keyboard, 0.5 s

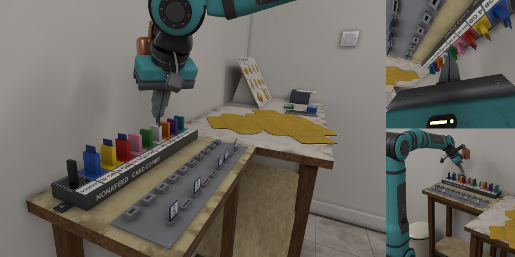R -72 115 512, -22 87 44, -89 1 -45, 1. Camera 258, 1 29 96, 100 -4 0

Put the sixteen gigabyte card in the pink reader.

> a44 f8 w29 q21 x1
